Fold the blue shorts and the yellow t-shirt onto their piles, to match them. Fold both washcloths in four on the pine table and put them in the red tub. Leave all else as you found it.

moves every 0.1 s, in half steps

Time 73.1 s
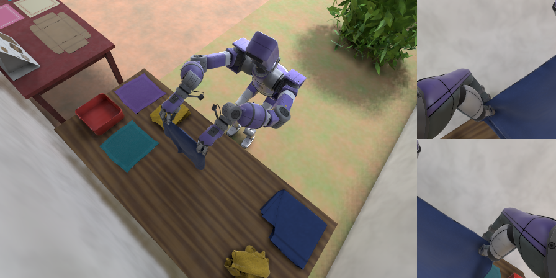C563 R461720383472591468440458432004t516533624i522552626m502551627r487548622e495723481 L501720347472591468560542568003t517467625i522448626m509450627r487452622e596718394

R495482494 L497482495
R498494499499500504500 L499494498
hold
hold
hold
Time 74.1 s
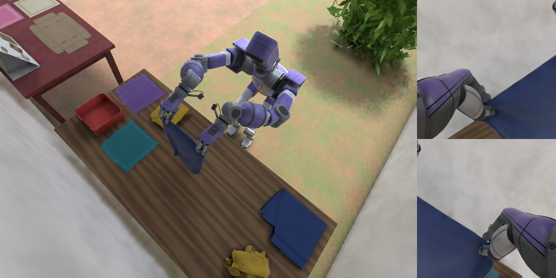C563 R460718382470589467441455433004t516533624i522552626m502551627r487548622e496722480 L500718347471590467560544567003t517467625i522448626m509449627r487452622e595718395

B500502500
B500504500
B500506500
B500508500
B500511500
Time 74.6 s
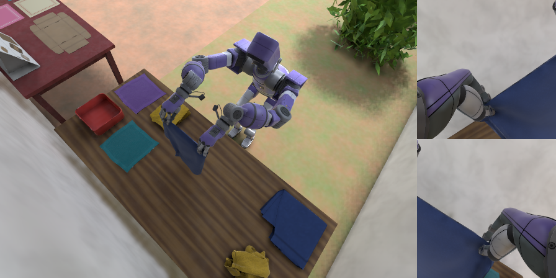C563 R462718380470589467441455433004t516533624i522552626m502551627r487548622e498722479 L502718345471590466560544567003t517467625i522448626m509449627r487452622e597718393

B500513500
B500515500
B500517500
B500519500
B500520500
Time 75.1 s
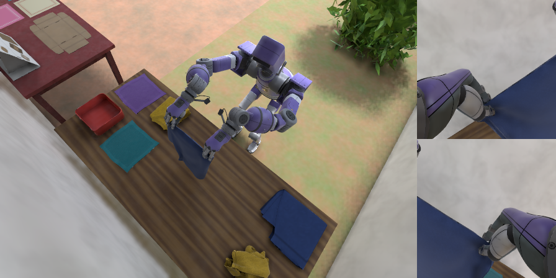C563 R468718375470589467441455433004t516533624i522552626m502551627r487548622e504722473 L508718339471590467560544567003t517467625i522448626m509449627r487452622e604718387

B500522500
B500524500
B500526500
B500528500
B500529500
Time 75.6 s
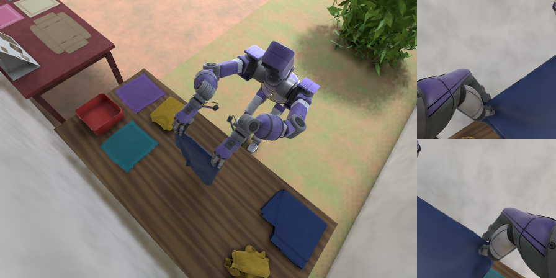C563 R478718366470589466441455433004t516533624i522552626m502551627r487548622e514722464 L518718330471590466560544567003t517467625i522448626m509449627r487452622e614718378

B500530500
B500532500
B500533500
B500534500
B500535500
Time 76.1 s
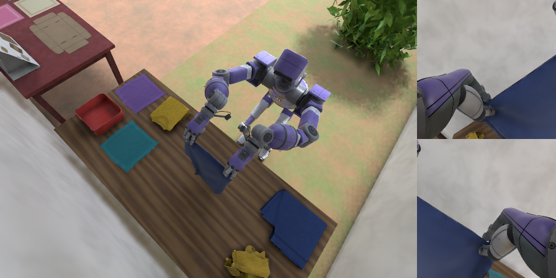C563 R492718354470589467441455433004t516533624i522552626m502551627r487548622e528722453 L532718319471590467560544567003t517467625i522448626m509449627r487452622e627718367

B501537500
B501538500
B500538500
B500538500
B500539500
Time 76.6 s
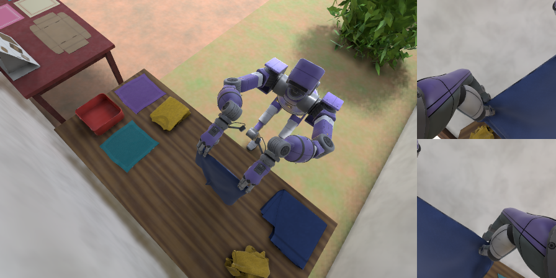C563 R507718341470589467441455433004t516533624i522552626m502551627r487548622e543722439 L547718305471590467560544567003t517467625i522448626m509449627r487452622e642718353

B500540500
B500540500
B500540500
L499498502 B500539500
B500540500
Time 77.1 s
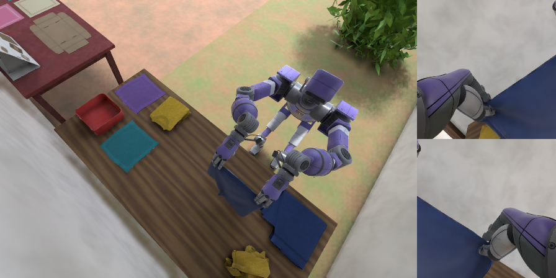C563 R523718326470589467441455433004t516533624i522552626m502551627r487548622e559722424 L563718291471590467560544567003t517467625i522448626m509449627r487452622e659718339

B500541500
B500541500
B500540500
B500539500
B500538500
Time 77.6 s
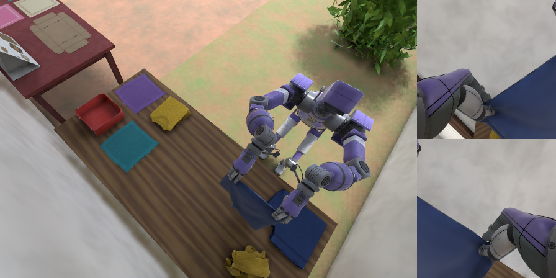C563 R540718312470589467441455433004t516533624i522552626m502551627r487548622e576722410 L580718276471590467560544567003t517467625i522448626m509449627r487452622e675718324

B500537500
B500537500
B500536500
B500535500
B500533500
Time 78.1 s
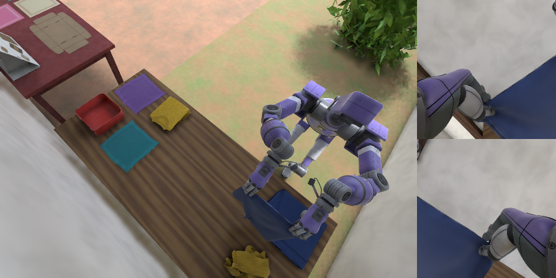C563 R555718298470589467441455433004t516533624i522552626m502551627r487548622e591722397 L595718263471590467560544567003t517467625i522448626m509449627r487452622e690718311

B500533500
B500531500
B500530500
B500529499
B500528499
